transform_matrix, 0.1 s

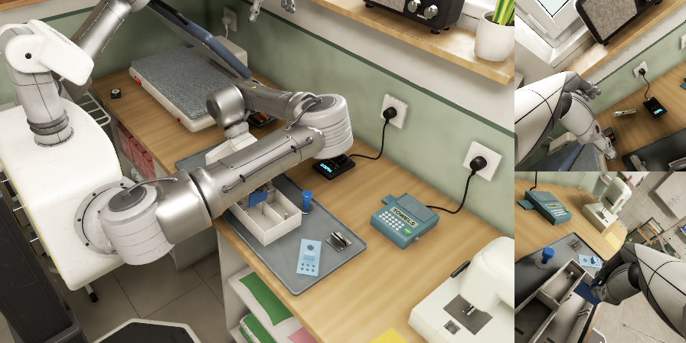R 473 -73 148, -6 -7 -100, 11 -99 7, 0, tips 17 42 134, 25 58 136, 7 57 135, -11 47 60. L 666 113 503, 0 0 -100, -100 0 0, 104, tips 9 10 133, 25 -112 135, 6 -113 135, -11 -113 131. Camera -45 -727 938, 46 59 -66, 78 -62 -1
right matrix: 0.993 0.105 -0.056 0.473 0.101 -0.992 -0.071 -0.073 -0.063 0.065 -0.996 0.148; gripper: 0.000; thumb: 0.017 0.042 0.134; index: 0.025 0.058 0.136; middle: 0.007 0.057 0.135; ring: -0.011 0.047 0.060
left matrix: 0.001 -1.000 -0.003 0.666 -1.000 -0.001 0.000 0.113 0.000 0.003 -1.000 0.503; gripper: 0.104; thumb: 0.009 0.010 0.133; index: 0.025 -0.112 0.135; middle: 0.006 -0.113 0.135; ring: -0.011 -0.113 0.131

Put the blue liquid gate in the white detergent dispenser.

right matrix: 0.997 0.040 -0.072 0.468 0.035 -0.997 -0.072 -0.064 -0.075 0.069 -0.995 0.138; thumb: 0.018 0.058 0.128; index: 0.024 0.050 0.133; middle: 0.006 0.049 0.131; ring: -0.011 0.046 0.060
left matrix: 0.001 -1.000 -0.001 0.666 -1.000 -0.001 0.000 0.113 0.000 0.001 -1.000 0.503
